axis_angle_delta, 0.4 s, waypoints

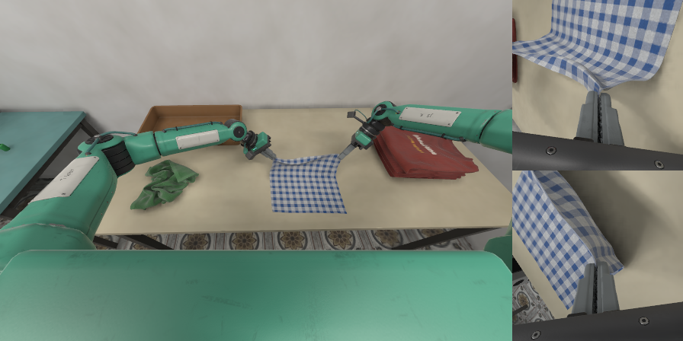R 598 -367 923, -21 46 -86, 77 -47 -43, 2. L 598 -71 919, 0 -71 -71, 1 71 -71, 2. Base. Head 0 55. Camera 129 -1 1486, 57 0 -82, 0 -100 0

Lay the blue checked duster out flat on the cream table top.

right position: 6.5 -0.2 -5.6; rotation: -0.47 -0.70 -0.54 0.3; gripper: 0.0
left position: 6.5 0.4 -5.7; rotation: 0.83 0.56 0.07 0.1; gripper: 0.5
base: 0.0 0.0 0.0
